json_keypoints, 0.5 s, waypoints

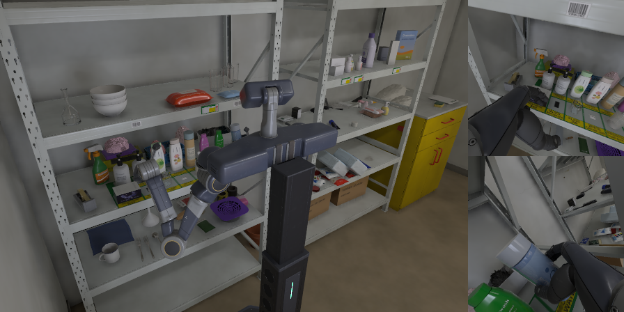R 678 -290 107, 89 31 -33, 33 -94 3, 49, tips 14 16 124, 23 79 125, 6 80 125, -10 43 56, -22 42 51. L 401 344 208, 40 -58 -71, -82 -57 0, 72, tips 15 -3 124, 24 -90 125, 6 -90 126, -10 -40 66, -22 -39 59. Base. Camera -807 701 942, 74 -48 -47, -55 -84 0
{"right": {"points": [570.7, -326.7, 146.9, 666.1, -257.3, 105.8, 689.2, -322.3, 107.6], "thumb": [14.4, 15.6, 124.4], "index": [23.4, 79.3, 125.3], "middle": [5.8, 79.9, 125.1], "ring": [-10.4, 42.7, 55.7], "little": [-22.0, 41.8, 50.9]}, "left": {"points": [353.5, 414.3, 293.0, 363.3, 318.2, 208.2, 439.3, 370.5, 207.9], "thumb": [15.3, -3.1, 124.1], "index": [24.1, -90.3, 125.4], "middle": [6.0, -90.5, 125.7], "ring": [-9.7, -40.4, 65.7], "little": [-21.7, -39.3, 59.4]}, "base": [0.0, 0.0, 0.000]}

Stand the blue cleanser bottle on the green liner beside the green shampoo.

{"right": {"points": [611.8, -310.2, 111.7, 723.2, -262.4, 90.6, 732.6, -316.1, 89.0], "thumb": [19.8, 62.4, 107.1], "index": [21.7, 53.3, 119.3], "middle": [6.0, 55.9, 117.8], "ring": [-10.6, 42.9, 55.5], "little": [-21.6, 41.9, 50.8]}, "left": {"points": [353.1, 414.8, 293.0, 362.7, 318.6, 208.2, 439.0, 371.0, 207.9], "thumb": [15.4, -2.3, 124.3], "middle": [5.9, -90.4, 125.6], "ring": [-9.7, -40.4, 65.3], "little": [-21.5, -39.3, 59.4]}, "base": [-0.1, 0.0, 0.000]}
